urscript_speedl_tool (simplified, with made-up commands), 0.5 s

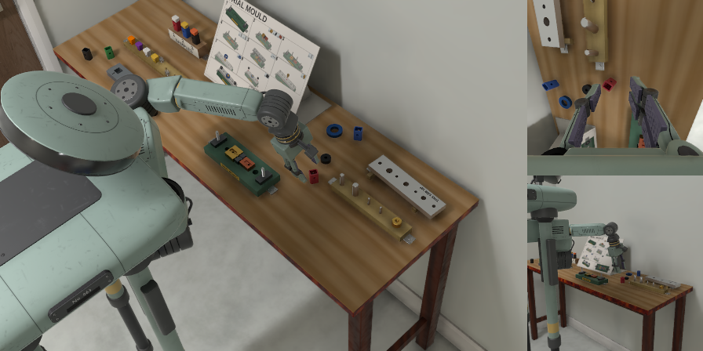R -14 1331 1149, 25 96 12, -71 26 -65, 47. Base. Camera 1437, -7 76 64, 100 9 0

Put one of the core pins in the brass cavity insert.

speedl(in_tool([0.210, -0.055, 0.035, 0.24, 0.08, -0.01]), a=5)
rq_move(155)
set_base([0.000, 0.000, 0.000])
